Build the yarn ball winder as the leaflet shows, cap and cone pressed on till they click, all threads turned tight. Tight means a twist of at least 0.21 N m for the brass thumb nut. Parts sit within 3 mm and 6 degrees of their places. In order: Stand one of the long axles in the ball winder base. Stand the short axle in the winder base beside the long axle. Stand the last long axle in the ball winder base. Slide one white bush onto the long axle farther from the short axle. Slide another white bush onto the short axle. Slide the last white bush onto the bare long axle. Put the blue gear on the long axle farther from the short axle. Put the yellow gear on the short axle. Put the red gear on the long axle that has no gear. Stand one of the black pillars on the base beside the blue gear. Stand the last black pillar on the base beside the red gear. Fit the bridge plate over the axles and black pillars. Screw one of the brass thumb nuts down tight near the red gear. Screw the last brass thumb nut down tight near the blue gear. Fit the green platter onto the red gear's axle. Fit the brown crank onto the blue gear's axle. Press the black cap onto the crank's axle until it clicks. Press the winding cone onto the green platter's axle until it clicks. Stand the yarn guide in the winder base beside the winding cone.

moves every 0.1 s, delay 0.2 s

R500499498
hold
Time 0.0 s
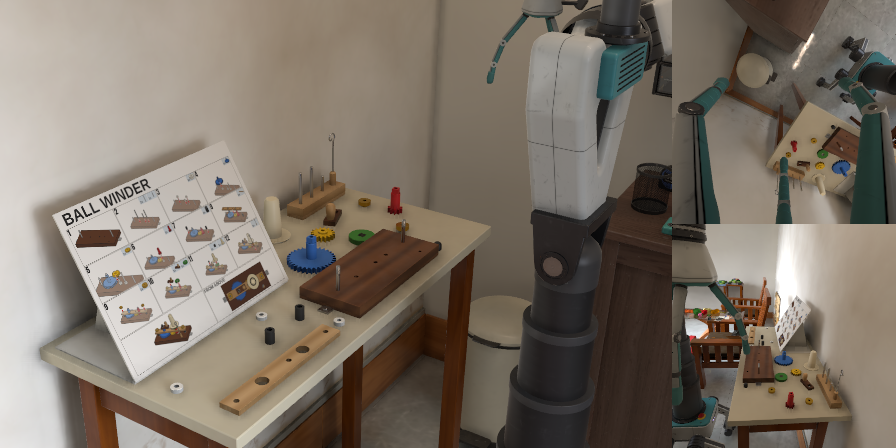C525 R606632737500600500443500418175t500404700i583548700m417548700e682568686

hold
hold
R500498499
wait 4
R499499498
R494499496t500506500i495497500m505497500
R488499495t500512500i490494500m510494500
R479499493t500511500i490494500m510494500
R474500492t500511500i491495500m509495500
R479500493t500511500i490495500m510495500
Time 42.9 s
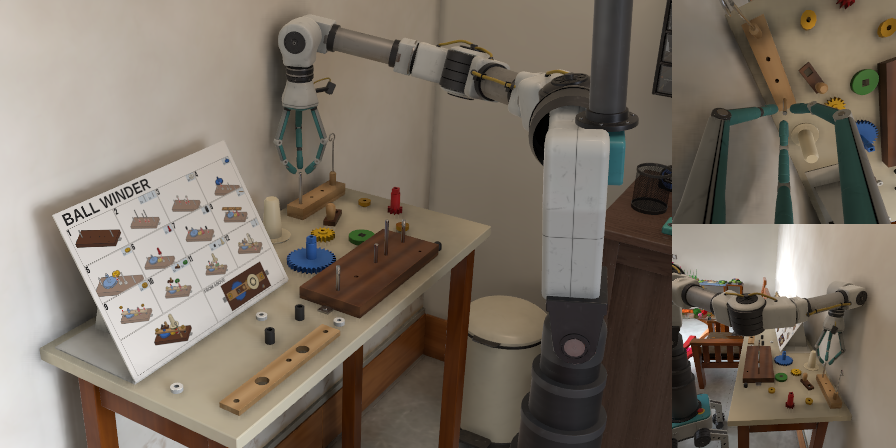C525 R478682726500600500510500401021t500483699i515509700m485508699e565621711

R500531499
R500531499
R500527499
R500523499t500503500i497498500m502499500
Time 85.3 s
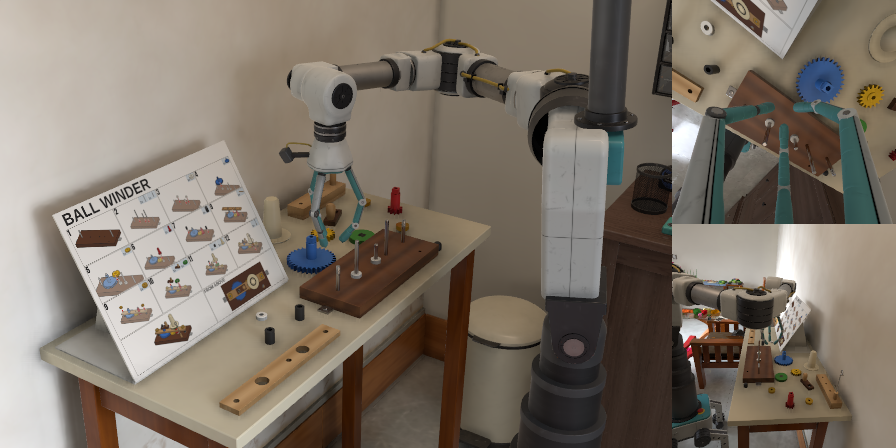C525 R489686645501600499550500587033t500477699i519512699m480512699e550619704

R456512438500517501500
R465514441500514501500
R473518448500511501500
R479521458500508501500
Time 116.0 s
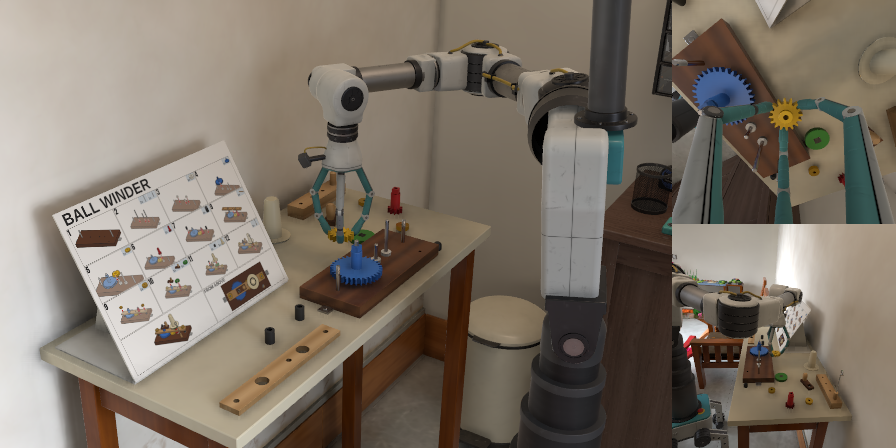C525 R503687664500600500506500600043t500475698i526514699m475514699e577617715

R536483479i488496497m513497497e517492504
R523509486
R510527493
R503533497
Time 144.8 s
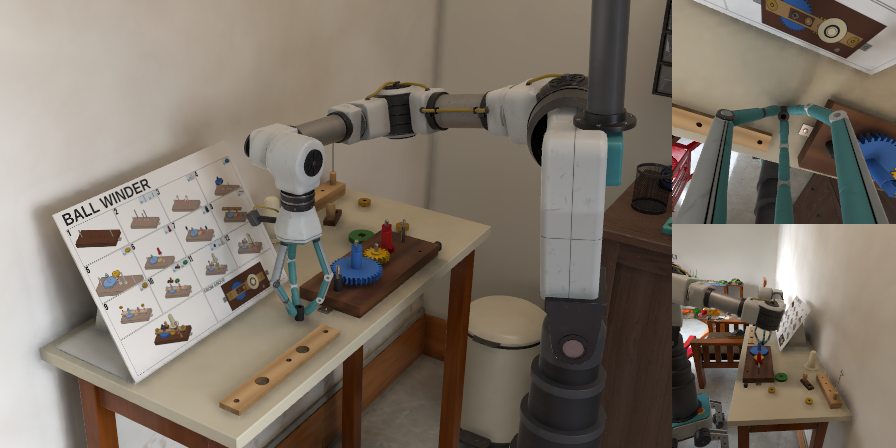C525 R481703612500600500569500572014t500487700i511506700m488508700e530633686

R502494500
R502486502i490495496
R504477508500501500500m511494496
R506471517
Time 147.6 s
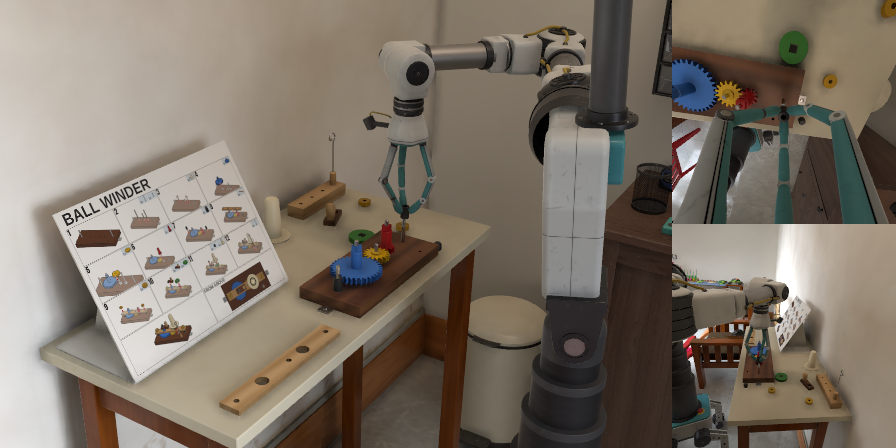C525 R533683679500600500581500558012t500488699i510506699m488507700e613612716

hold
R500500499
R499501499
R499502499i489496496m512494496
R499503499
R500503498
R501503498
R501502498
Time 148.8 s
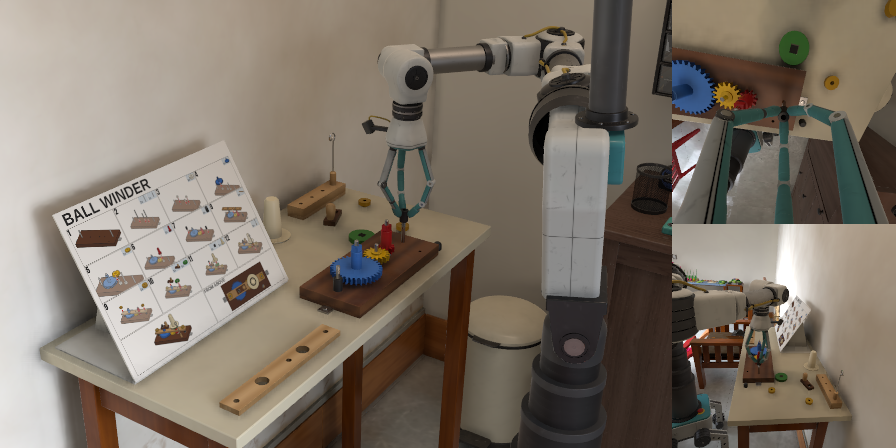C525 R532685679500600500581500558012t500488699i509506699m488507700e613612716

R501509499
R501517499
R501521499
R501523499
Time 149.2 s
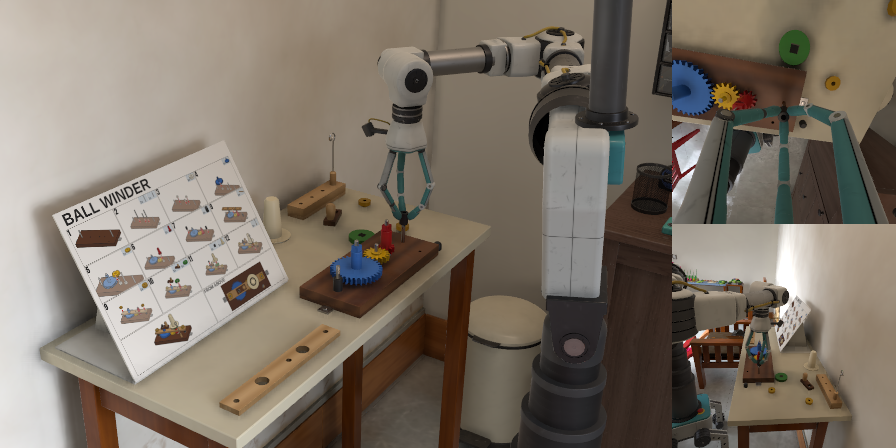C525 R532688679500600500581500558012t500488699i509506699m488507700e613613716

R500521499
R500516499
R500511499t500504499i492496497m510496497
R500506499t500501500i497499499m503499499
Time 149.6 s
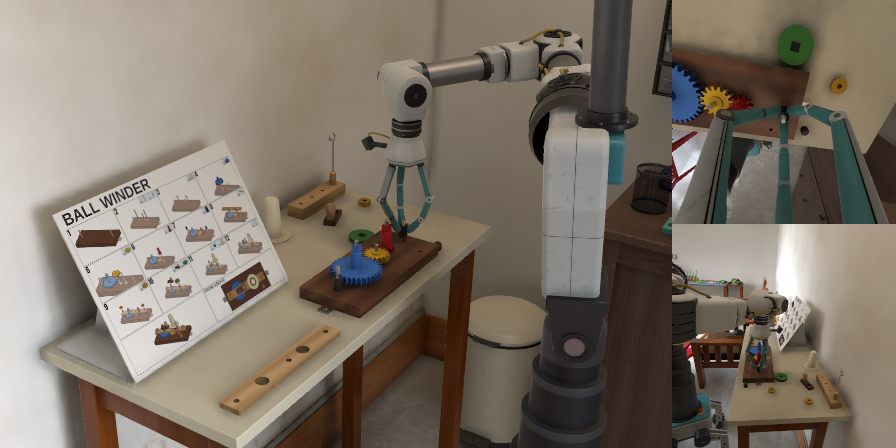C525 R532695679501600500581500558012t500488699i509506699m488507700e612614716

Rt500499500i501500500m499500500
Rt500499500i501501500m499500500
Rt500498500i501501500m499501500
Rt500498500i502501500m498501500
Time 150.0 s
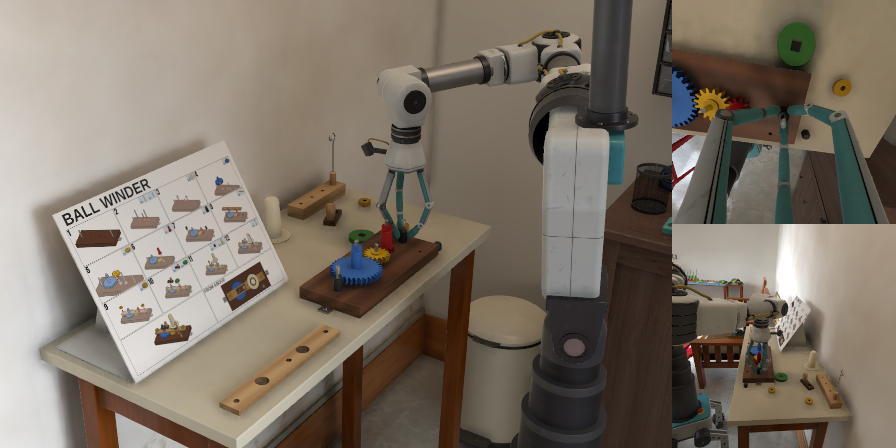C525 R532697679500600500581500558016t500486699i511507700m486508700e612614716

Rt500495500i506503500m496503500
Rt500495500i506503500m497502500
hold
hold
Rt500499500
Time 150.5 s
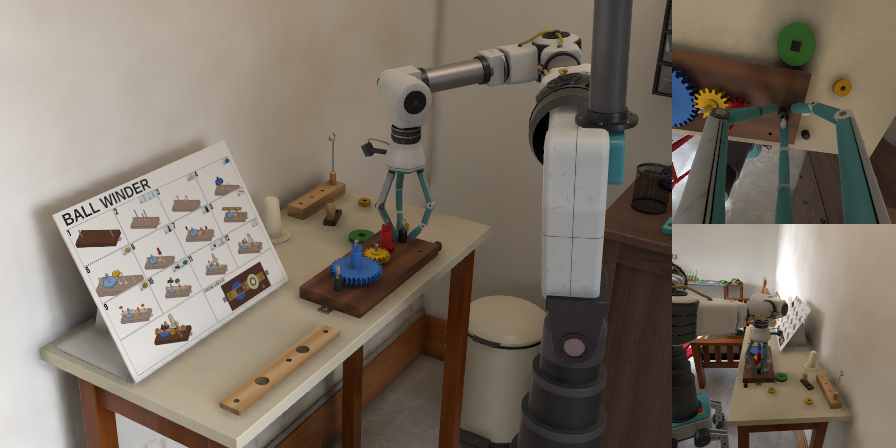C525 R532697679500600500581500558028t500480699i517511700m482511700e612614716

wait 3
R501489498
R501479498
R500465497
R498457493500501500500t500498500i503501500m498501499
R492452483500504500500t500492500i507504500m493504499
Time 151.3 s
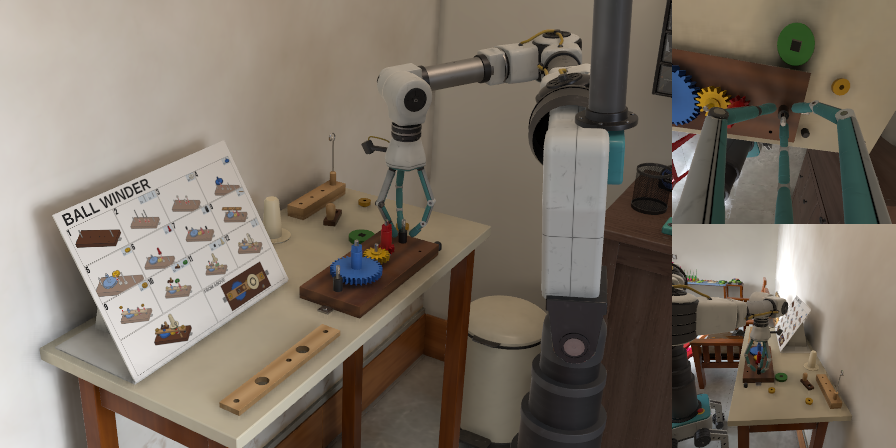C525 R532693679500600500581500558028t500480699i517511700m482511700e613613716

R486452470500508500500t500487500i511506500m489506500
R477464453500512500500t500484500i514508500m486508500e448505504
R470478439500516500500t500485500i514508500m486508500e429507501
R465493429500520500500e416509496
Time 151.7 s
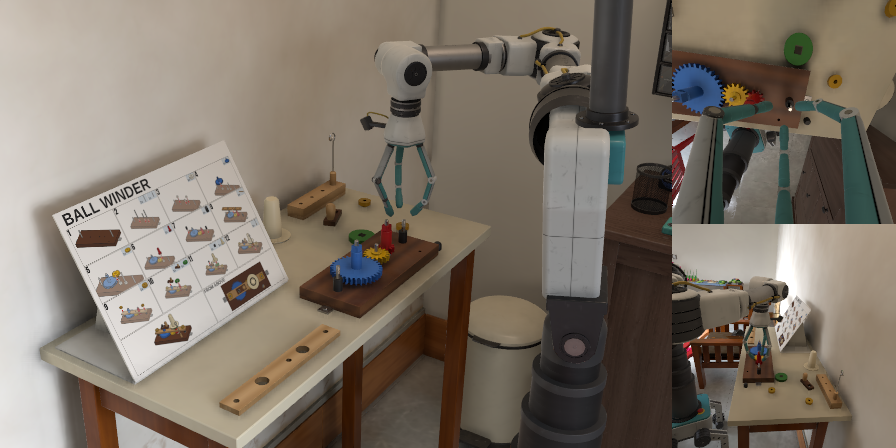C525 R529678674500600500584500554050t500468700i527516700m473516699e604614717

R463503425500523500500
R463508424500525500500
R464509424500526500500
R464510424500528500500
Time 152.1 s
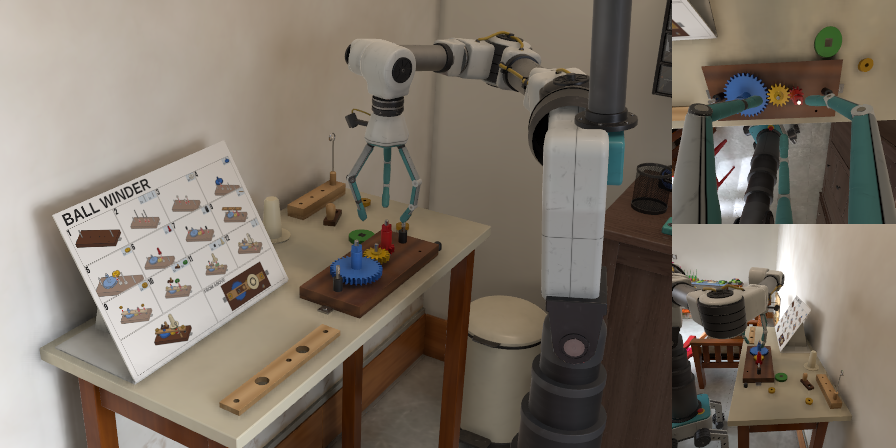C525 R518676651500600500594500534075t500456700i538522700m462522699e573617714

R464510424500529500500
R464510424500529501500e425509454
R464510425500529501500e431507450
R464510425500528501500
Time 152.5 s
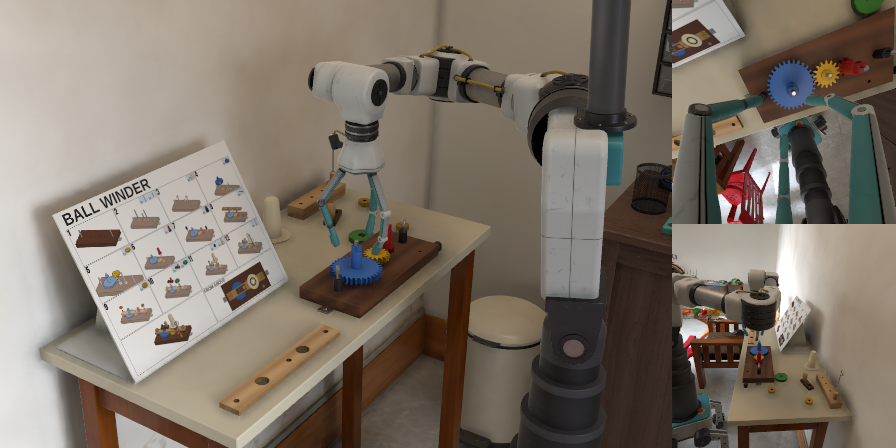C525 R506680627501600500600499503075t500456700i538522700m462522699e544622700

R464510425499527501500
R463510424499525501500
R464510425499524501500
R466513430500521501500
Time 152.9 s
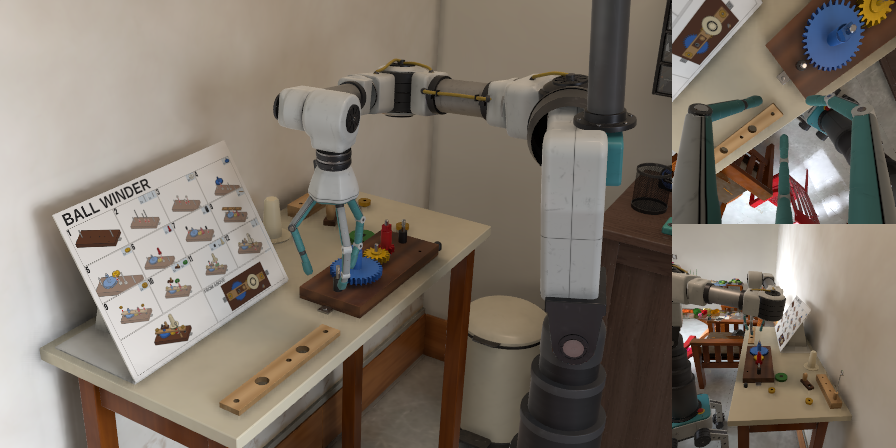C525 R493683602501600500596499472075t500456700i538522700m462522699e523624680

R470518437500518501500
R476524448500513501500
R482529459500510501500
R488530473
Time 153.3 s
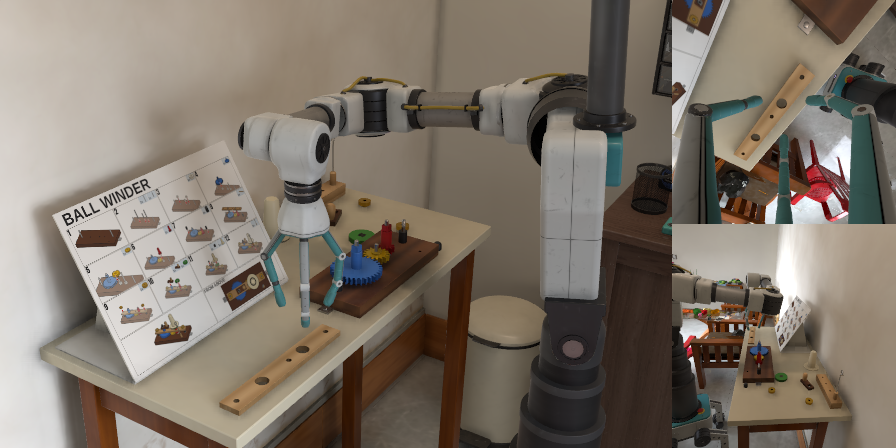C525 R482688580501600500587499450075t500456700i538522700m462522699e511627660

R493529484
R497523492499501501500
R499517496
hold
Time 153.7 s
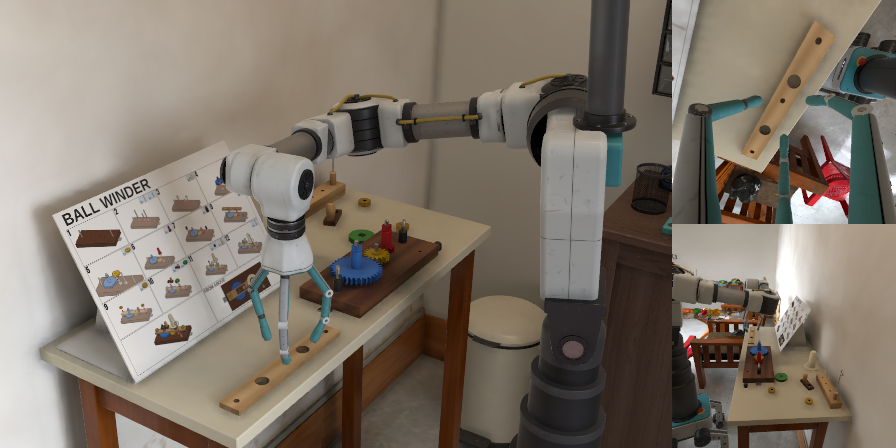C525 R478698571501600501583500444075t500456700i538522700m462522699e509632653

hold
hold
hold
hold
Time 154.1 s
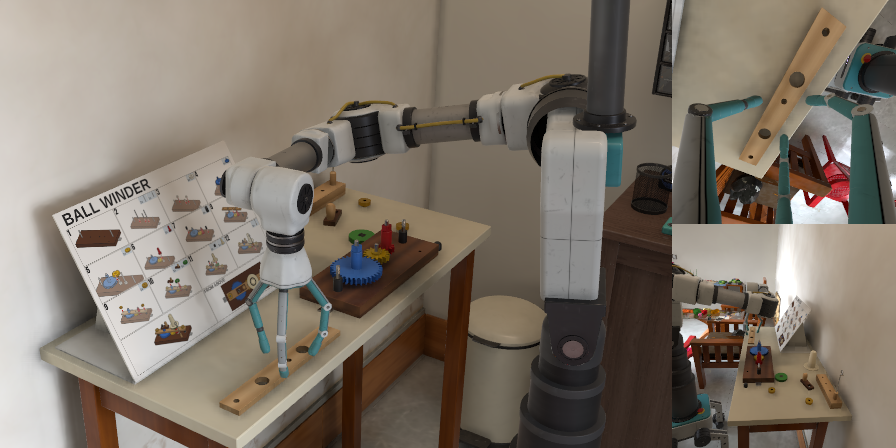C525 R477702570500600500583500444075t500456700i538522700m462522699e509633653

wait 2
R501502499
R501505499
R501508499
R501510499
R500509499
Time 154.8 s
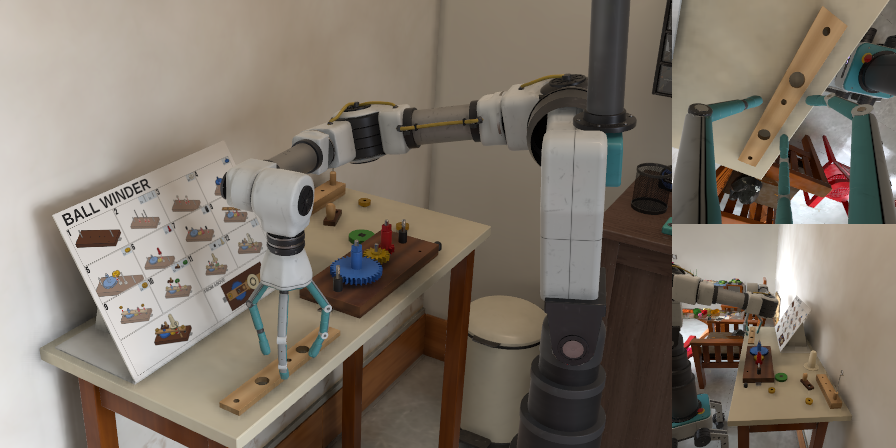C525 R478703570500600500583500444075t500456700i538522700m462522699e509634653

R500507499
hold
hold
hold
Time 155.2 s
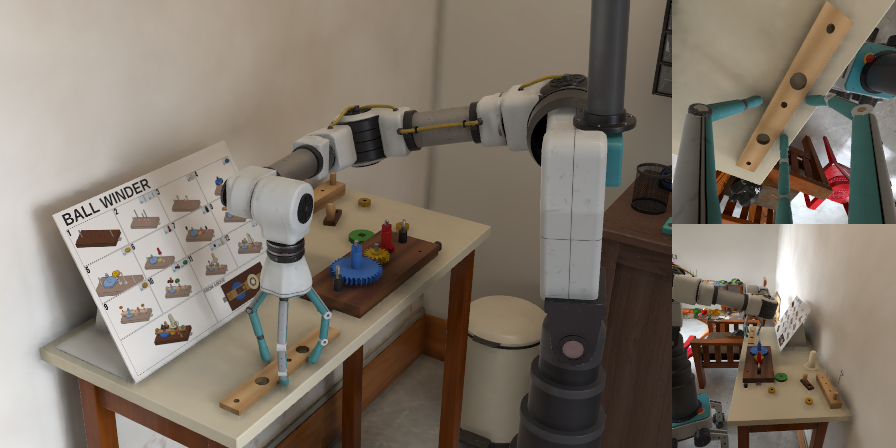C525 R477706570500600500583500444075t500456700i538522700m462522699e510635653

Rt500505500i496497500m504497500
hold
Rt500505500i496497500m504498500
Rt500505500i495498500m504498500
Rt500505500i495498500m504498500
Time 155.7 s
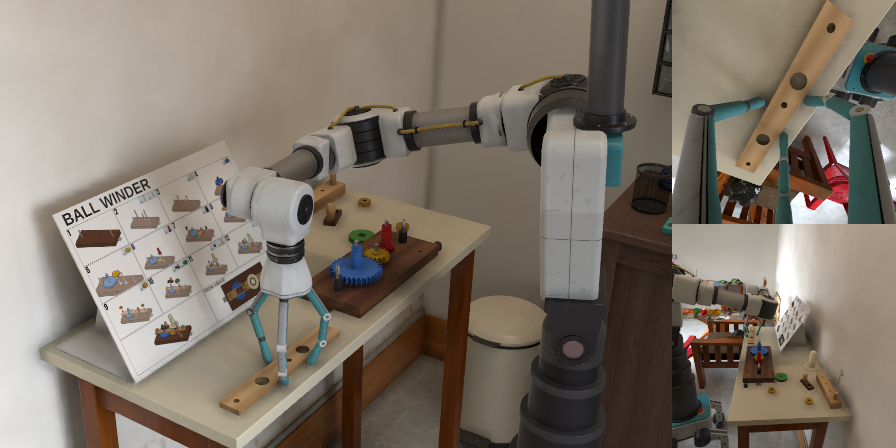C525 R477706570500600500583500444066t500461700i535520700m466520699e510635653

Rt500505500i495498500m504498500
Rt500505500i496497500m504498500
Rt500505500i496497500m504497500
Rt500500499i500499500m504497500
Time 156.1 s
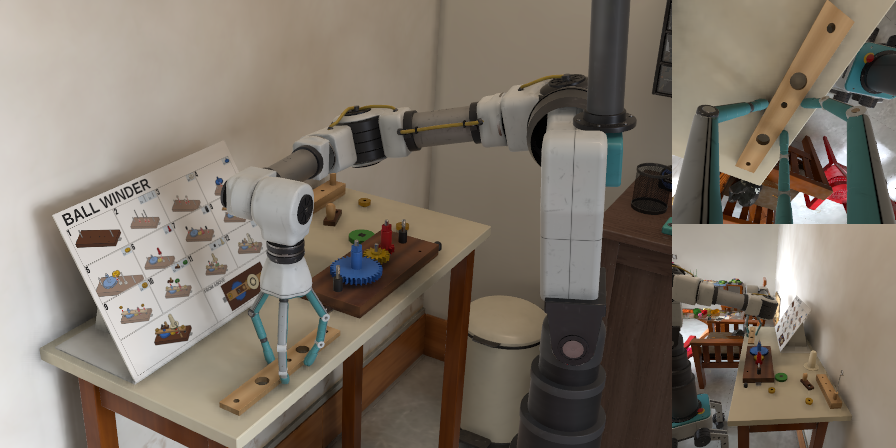C525 R477706570500600500583500444054t500467700i529517700m471518700e510635653

Rm504497500
Rm504497500
Rt500508499i492495498m505496498
Rt500514497i484490496m512492496
R501499499t500520496i479487494m518488494
Ri486488495m515487495
Rt500521495i492487497m510486496
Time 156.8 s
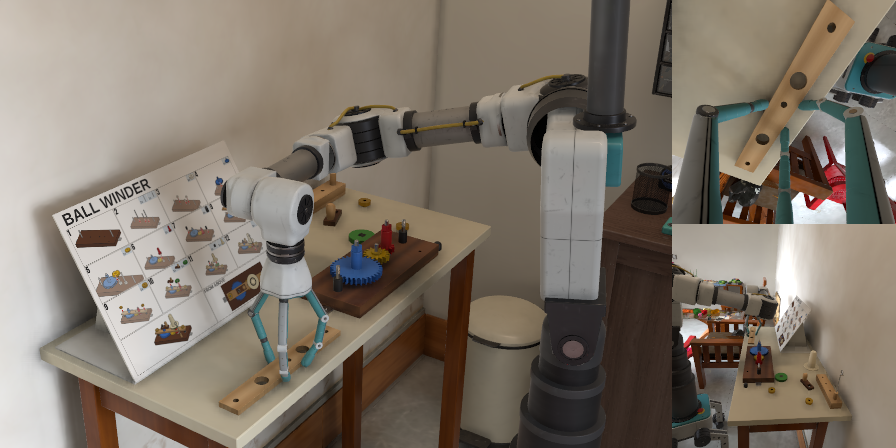C525 R477706570500600500583500444044t500468699i521516698m478516698e510635653

Rt500519496i496486497m507486497
Ri496485497m506485497
Ri496484497m505484497
Ri488489496m512489496
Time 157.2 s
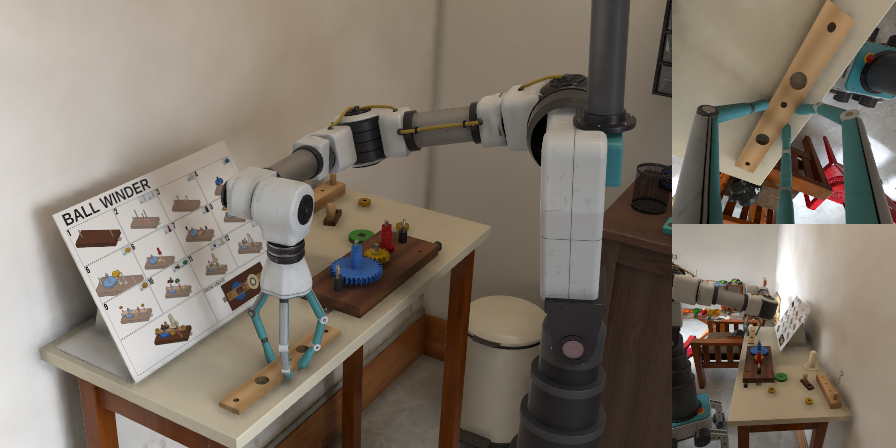C525 R477706570500600500583500444040t500467699i518515698m483515697e510635653

R501498499
R502490500
R505481503m507488496
R512472510
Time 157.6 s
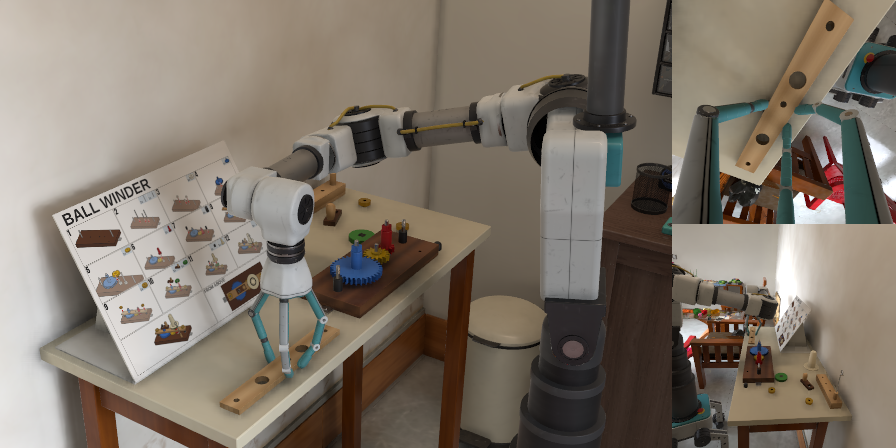C525 R478706570500600500583500444037t500468699i515515697m486515697e510635653

R519469518i493488496m506487496
R529469528
R538472537i491488496m509488496
R546475546
